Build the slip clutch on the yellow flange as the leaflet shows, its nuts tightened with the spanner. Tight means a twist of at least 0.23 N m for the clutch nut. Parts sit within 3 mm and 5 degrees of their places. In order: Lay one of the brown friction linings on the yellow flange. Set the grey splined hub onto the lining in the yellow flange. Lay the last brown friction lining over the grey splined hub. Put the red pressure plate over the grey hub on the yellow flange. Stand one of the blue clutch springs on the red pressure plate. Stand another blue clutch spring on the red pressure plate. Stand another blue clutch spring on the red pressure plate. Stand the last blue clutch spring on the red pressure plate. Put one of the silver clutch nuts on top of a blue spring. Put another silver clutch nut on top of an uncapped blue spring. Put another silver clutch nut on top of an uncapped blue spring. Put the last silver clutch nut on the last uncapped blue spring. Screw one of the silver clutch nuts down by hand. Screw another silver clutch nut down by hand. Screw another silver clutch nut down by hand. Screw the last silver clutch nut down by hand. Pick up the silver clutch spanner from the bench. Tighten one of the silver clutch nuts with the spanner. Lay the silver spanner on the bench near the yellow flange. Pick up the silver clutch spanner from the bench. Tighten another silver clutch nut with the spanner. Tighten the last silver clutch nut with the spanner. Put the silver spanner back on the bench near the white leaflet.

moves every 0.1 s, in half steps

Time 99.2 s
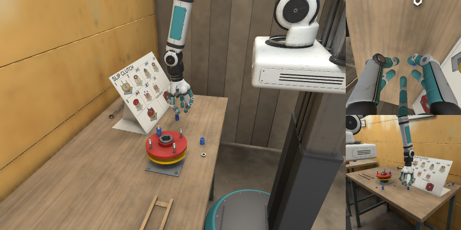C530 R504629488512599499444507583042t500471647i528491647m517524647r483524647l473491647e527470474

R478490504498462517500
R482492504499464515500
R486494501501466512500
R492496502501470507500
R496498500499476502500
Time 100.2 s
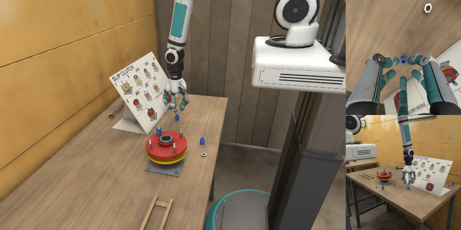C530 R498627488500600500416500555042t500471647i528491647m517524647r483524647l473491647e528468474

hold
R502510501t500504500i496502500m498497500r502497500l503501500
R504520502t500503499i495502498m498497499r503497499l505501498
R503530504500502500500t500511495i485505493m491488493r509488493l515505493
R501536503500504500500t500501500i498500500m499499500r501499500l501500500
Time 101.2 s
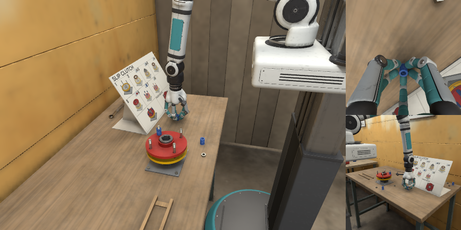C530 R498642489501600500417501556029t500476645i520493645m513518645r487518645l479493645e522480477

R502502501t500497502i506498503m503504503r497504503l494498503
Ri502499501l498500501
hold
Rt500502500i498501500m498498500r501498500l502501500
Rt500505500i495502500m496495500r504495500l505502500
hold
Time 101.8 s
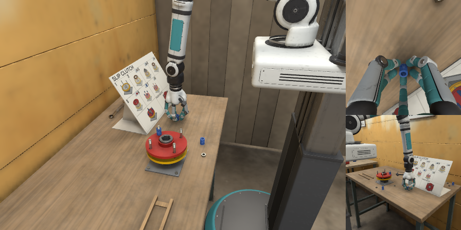C530 R498642489501600500417500556029t500478647i522493647m513518647r487518647l478493647e522481477

Rt500505500i495502500m496495499r504495499l505502500
Rt500505500i495502500m496494499r504495499l506502500
Rt500505500i495502500r503495500l506501500
Rt500505500i494502500m497496500r503496500l506501500
Rt500500499i494502500m500499500r503496500l506502500
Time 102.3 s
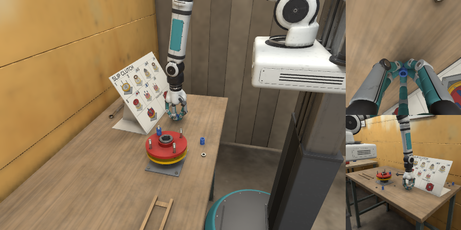C530 R498642489500600500417500556016t500483647i516495648m509513647r491513647l484495648e522481477

Rt500502499i498500499m499498499r501498499l503501499
Rt500505497i494502496m496494496r504494496l507503496
Rt500506498i493502495m495493496l508503495
R503498499
R502494501
R502488501
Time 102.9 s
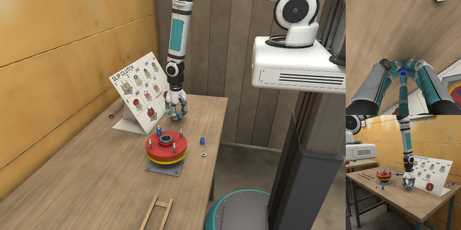C530 R498641489501600500417500556015t500484647i515495647m509513647r492512647l486495647e522480477

R502484501
R503480499
R503476499
R502466496
R502456492
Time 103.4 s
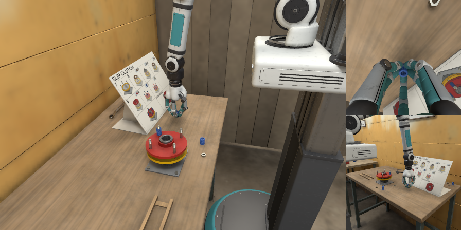C530 R498635489500600500417500556015t500484647i515495647m509513647r492512647l486495647e525475476

R503448477
R504444459
R506442439
R506444426
R506448417
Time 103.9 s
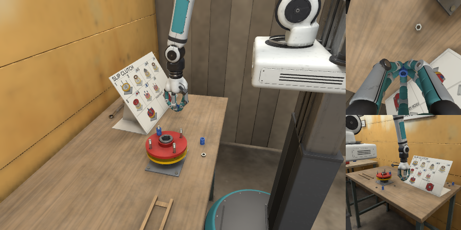C530 R499621476500600500417500556015t500484647i515495647m509513647r492512647l486495647e530462465

R506452413500498500500
R506458410
R506462408
R506464408
R506468408497498501500
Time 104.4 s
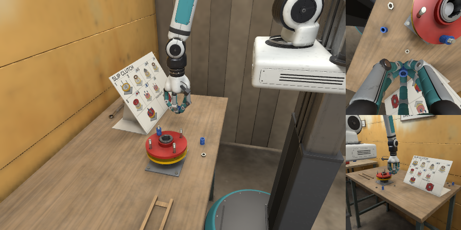C530 R500609451500600501417499555015t500484647i515495647m509513647r492512647l486495647e537452447

R509474407
R508480409
R505488419
R506496430
R505504448
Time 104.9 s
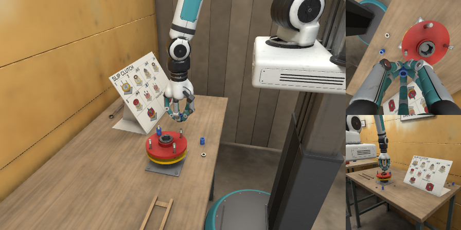C530 R502605427500600501416500555015t500484647i515495647m509513647r492512647l486495647e541449434

R505510466
R501508485
hold
R502498501
hold
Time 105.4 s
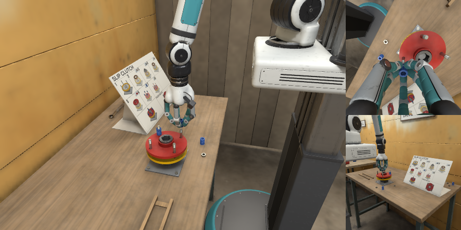C530 R502607423500600500416500555015t500484647i515495647m509513647r492512647l486495647e540450431

hold
R502502501
R504506502
R504508502
R504510502
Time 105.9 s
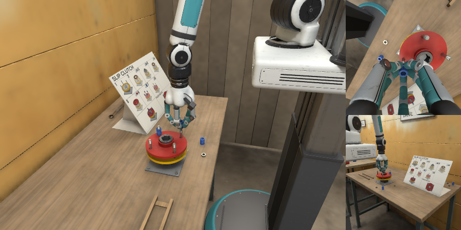C530 R502609423500600500416500555015t500484647i515495647m509513647r492512647l486495647e539451431

R504510502
R502508501
R502506501
R502504501
R504504502
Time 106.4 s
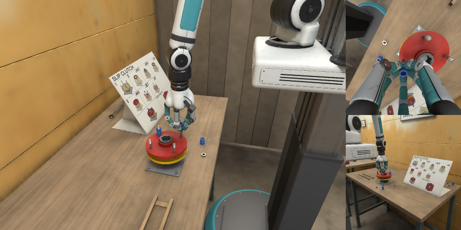C530 R502611423500600500416500555015t500484647i515495647m509513647r492512647l486495647e537453430

R504504502
hold
R502500501
hold
hold
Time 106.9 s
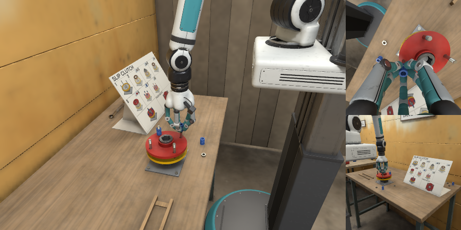C530 R502612423500600500416500555015t500484647i515495647m509513647r492512647l486495647e536453430

R504506502i493503496m497493496r502495497l507504495
R504514502
R502520501
R502524501
R502522501
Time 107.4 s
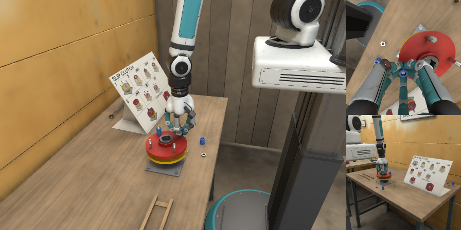C530 R502617423500600500416500555015t500484647i515496647m509513647r491512647l485496647e532457429

R504516502
R502508501
hold
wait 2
Rt500502499i497501498m498497498r501497499l504501498
Rt500499500i499500500m500499500r500499500l501500500
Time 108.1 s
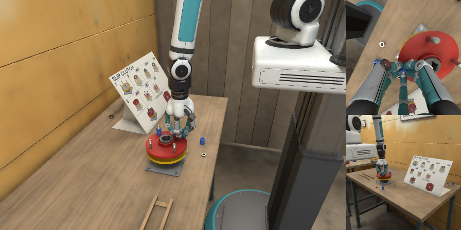C530 R502619423500600500416500555015t500484647i515496647m509513647r491512647l485495647e531459429

Ri501500500m500501500r500501500l499500500
Rt500499500m501501500r499501500
Rt500499500i501500500l499500500
R504498502t500499500i501500500m501501500r499501500l499500500
Rt500495500i505498500m503503500r497504500l495499500
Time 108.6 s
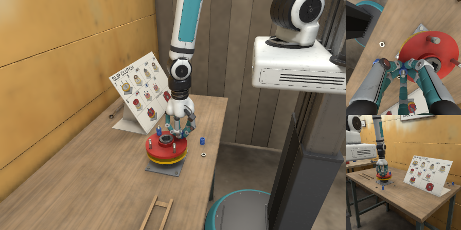C530 R502619423500600500416500555019t500482647i517495647m511515647r490514647l483495647e531459429

Ri505498499m503504499r496505499l494498499
hold
Rl497499500
hold
hold
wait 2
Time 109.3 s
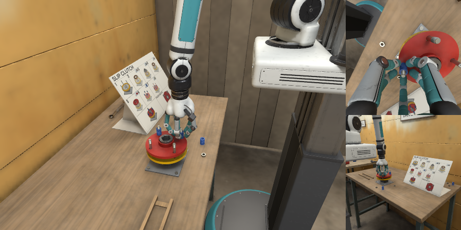C530 R502619423500600500416500555029t500477647i522493646m513518646r486519646l478493647e531459429

R502486501t500498499i502499500m501502500r499501500l499499499
R502470501
R504456502t500498500l499499500
R504450502
R502454501
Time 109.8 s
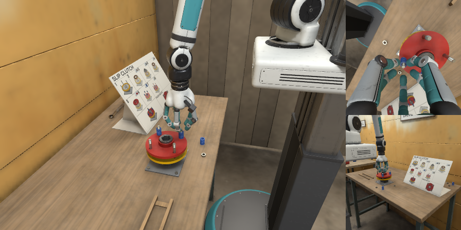C530 R502609423500600500416500555033t500475647i524493646m514520646r486520646l476492647e537452430

R502462501
R502478501
hold
hold
hold
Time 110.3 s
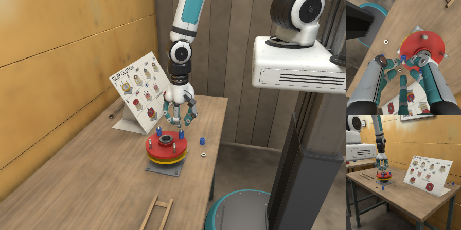C530 R502606423500600500416500555033t500475647i524493646m514520646r486520646l476492647e541449431

B505501500
B514502500
B524503500
B532504500
B539506501
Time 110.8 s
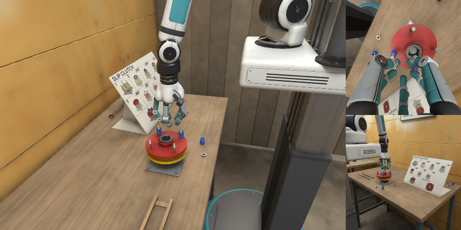C530 R491606424500600500416500555033t500475647i524493646m514520646r486520646l476492647e531449433

B544507501
B547507500
B548506500
B547506500
B543506501
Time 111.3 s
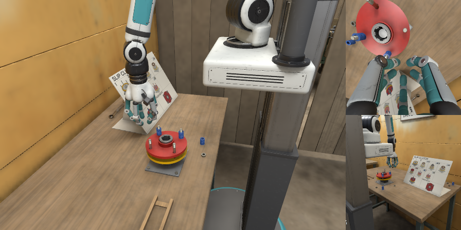C530 R465606428500600500416500555033t500475647i524493646m514520646r486520646l476492647e506449437

B538506501
B532505500
B524503500
B514502500
hold
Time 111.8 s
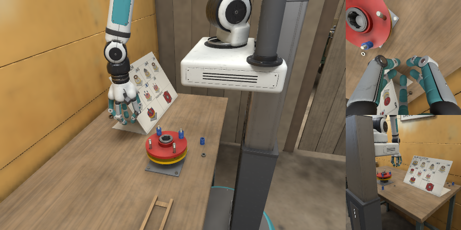C530 R452606430500600500416500554033t500475647i524493646m514520646r486520646l476492647e491449439

hold
hold
hold
hold
hold
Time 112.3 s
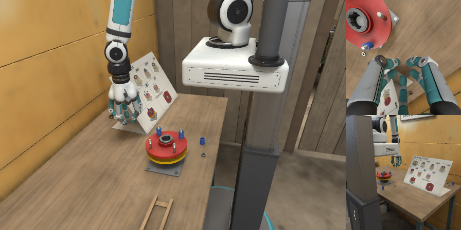C530 R452606430500600500416500554033t500475647i524493646m514520646r486520646l476492647e491449439

hold
hold
R501486512
R499472522
R497456535500498500500
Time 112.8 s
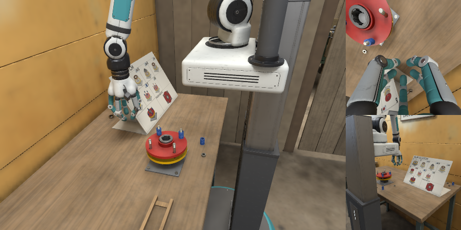C530 R452602433500600500416500554033t500475647i524493646m514520646r486520646l476492647e493447441

R493446546500496500500
R489436558
R486432568500496500500
R483430577
R480434583501496498500
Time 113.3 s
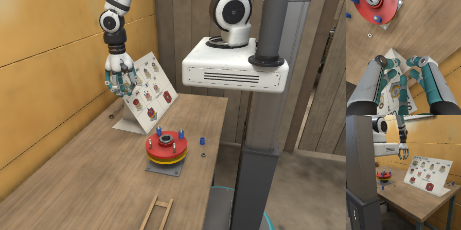C530 R447585451500600499414500551033t500475647i524493646m514520646r486520646l476492647e506439450

R478440586503496499500
R475446589502496501500
R473454592500494500500
R471462596
R471470600503496499500
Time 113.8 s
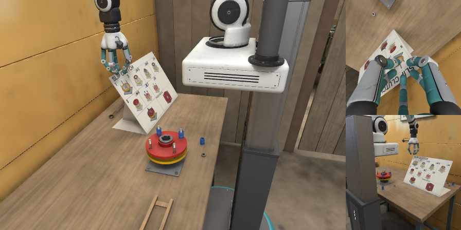C530 R439572475500600499412500548033t500475647i524493646m514520646r486520646l476492647e510438458

R470480602503494499500
R470490602502494501500
R470498602502494501500
R471508600500494500500
R471518600502494501500
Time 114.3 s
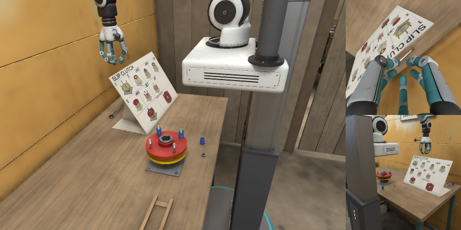C530 R430572503501600499409501542033t500475647i524493646m514520646r486520646l476492647e502443469

R474526599502494501500
R475532598502494501500
R478540595502494501500
R482548592502492501500
R486554588502492501500
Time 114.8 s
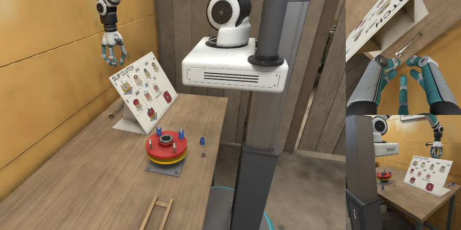C530 R423583529501600499407501536033t500475647i524493646m514520646r486520646l476492647e492456484

R488560585502492501500
R492564582501490503500
R498568579501490503500
R506574574502490501500
R510578569502490501500
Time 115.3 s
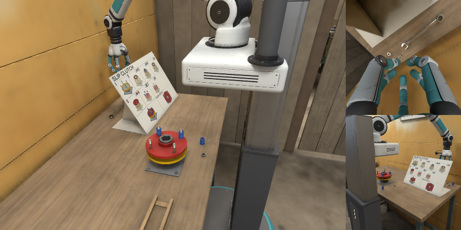C530 R422602551501600499404501527033t500475647i524493646m514520646r486520646l476492647e485475499

R517578566502488501500
R522578560502488501500
R526572548502488501500
R527562538502490501500
R524548527502492501500
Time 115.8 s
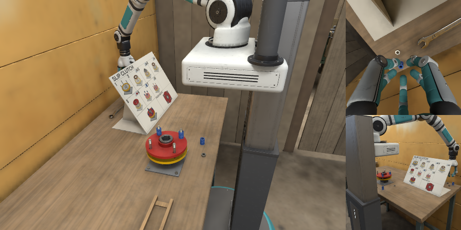C530 R428622565501600499401501517033t500475647i524493646m514520646r486520646l476492647e484493509

R520534518502494501500
R511516508
hold
hold
hold
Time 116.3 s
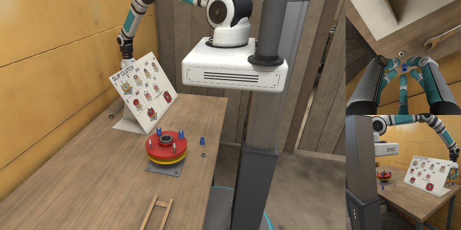C530 R429625567500600500401500515033t500475647i524493646m514520646r486520646l476492647e484496511

hold
hold
R502498496
hold
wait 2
R495510504500502500500
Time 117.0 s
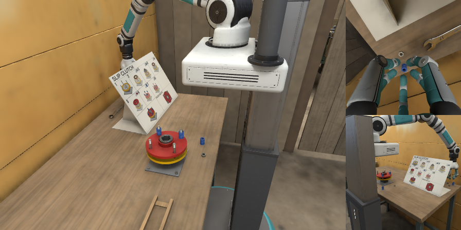C530 R429625567500600500401500515033t500475647i524493646m514520646r486520646l476492647e484496511

R487522511500506500500
R478532520500512500500
R470534527500518500500
R474542522500516500500
R483546516501510503500
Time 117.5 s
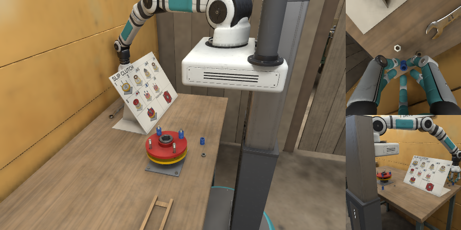C530 R423636573501600500404501527033t500475647i524493646m514520646r486520646l476492647e482513513

R493542505
R500530500502502501500
R501516498
hold
hold
hold
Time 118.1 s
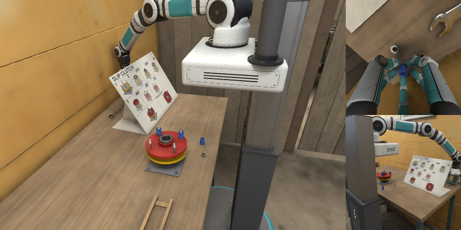C530 R422642573500600500404500529033t500475647i524493646m514520646r486520646l476492647e482521513

Rt500504500i497501500m499498500r502498500l503501500
Rt500506500i496501500m498497500r502497500l505502500
hold
Rt500506499i495501500m498497500r502497500l505502499
Rt500506499i496501500m498497500r503497500l505502499
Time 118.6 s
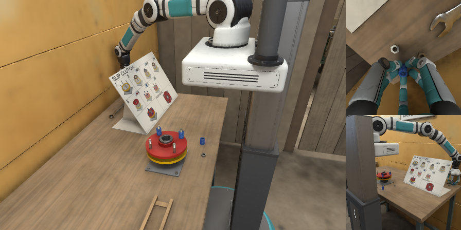C530 R422642573500600500404500529023t500482647i519494647m512517646r488517646l482494646e482521513

Rt500505500i496501500m498497500r503497500l505502500
Rt500504500i495502500m497497500r503496500
Rt500504500i495502500m497496500r503496500l504501500
Rt500499500i495502500m500501500r499500500
Rt500501499i499500499m499499499r501498499l502500499
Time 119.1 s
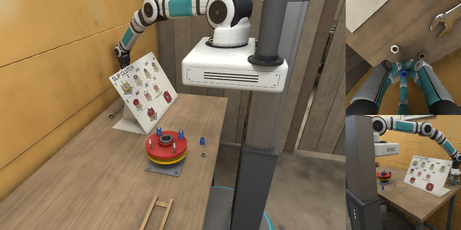C530 R422641573500600500404500529018t500485647i514495648m511515647r489515647l485495647e482521513

Rt500505497i494502496m496495496r504494496l506502496
Rt500506497m495493496r505493496l507502496
Rm496494497
R503494499
R503490499l505503497
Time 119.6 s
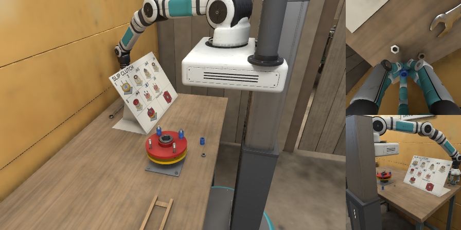C530 R422641573500600500404500529016t500486646i514496646m510514646r490514647l486495646e482521513

R501486498
R501482498
R501476498
R501468494
R501460485
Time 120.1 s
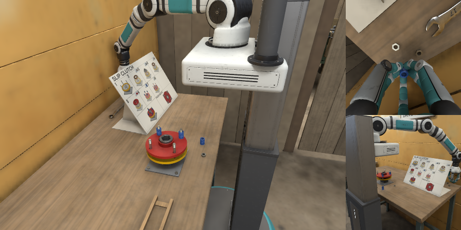C530 R422635573500600500404500529016t500486646i514496646m510514646r490514647l486495646e482516513

R500448470
R499438456500502500500
R496428441
R493424428498502499500
R493424421498502499500
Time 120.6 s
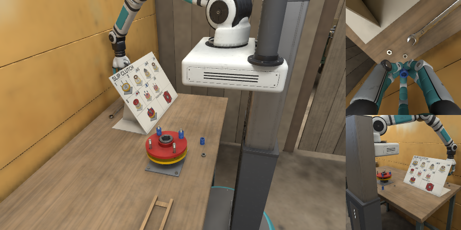C530 R421618558500600500405500530016t500486646i514496646m510514646r490514647l486495646e481493507

R492426418500502500500
R491428416498502499500
R491432411498502499500
R492436409498502499500
R490438408498502499500
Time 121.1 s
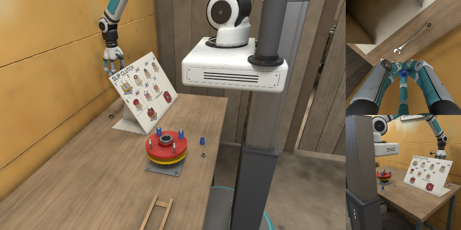C530 R418599534500600500405500532016t500486646i514496646m510514646r490514647l486495646e483472493

R491442407498502499500
R493446403500502500500i494501497m496495497l505504497
R491450402500502500500
R492454400498502499500
R493460399
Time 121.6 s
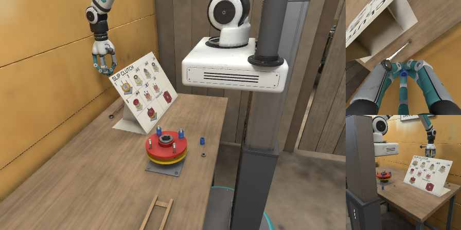C530 R416586507500600501406500534016t500486646i514495646m510514646r490514647l486496646e486458477

R494464397498502499500
R495468395
R495474395
R495480395
R498484394499502502500
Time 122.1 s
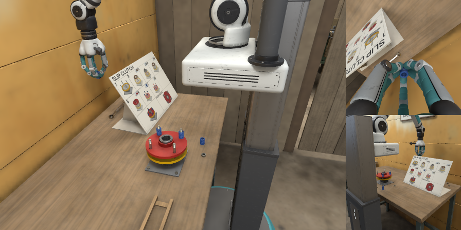C530 R414579478500600501406500535016t500486646i514495646m510514646r490514647l486496646e490451463

R499490393
R499496393
R501504394498500499500
R501510394
R502516394
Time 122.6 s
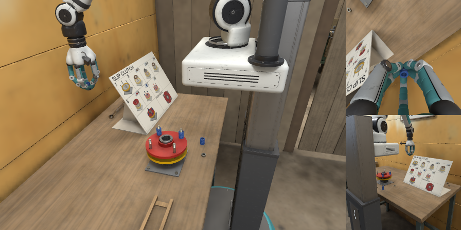C530 R414580448500600501406500535016t500486646i514495646m510514646r490514647l486496646e490449451

R504520395
R503526397m495495497r505494497l505502498
R505532398
R507538399
R508540402
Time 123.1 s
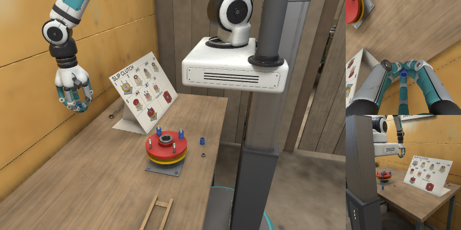C530 R415590420500600501406500535016t500486646i514495646m510514646r490514647l486496647e486454438

R508544405
R510550410
R509550416
R509546428
R509540441
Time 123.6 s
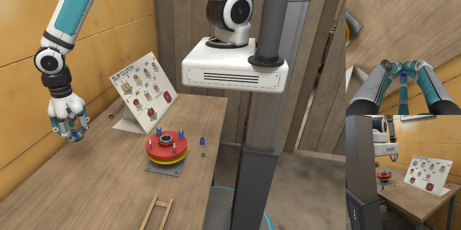C530 R417603397501600501407500535016t500486646i514495646m510514646r490514647l486495647e480464424

R508532456
R505518473
R503506490
hold
hold
